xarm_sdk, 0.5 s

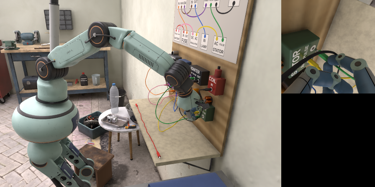R 639 -284 136, 44 29 -85, -89 5 -45, 13, tips 0 28 100, 8 3 144, -7 3 144. Base. Camera 329 -1035 547, 9 92 -37, 100 -9 1
arm.set_servo_cartesian([639.0, -284.3, 135.6, -152.3, 16.2, -84.9])
arm.set_gripper_position(79)
arm.move_thumb(0.0, 28.2, 100.3)
arm.move_index(7.7, 3.4, 143.8)
arm.move_middle(-6.5, 3.3, 143.7)
base.move(0.0, 0.0, 0.0)

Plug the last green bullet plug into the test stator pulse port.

arm.set_servo_cartesian([652.7, -282.7, 137.2, -152.2, 16.0, -85.0])
arm.set_gripper_position(4)
arm.move_index(1.7, 2.9, 141.6)
arm.move_middle(0.4, 2.3, 140.1)
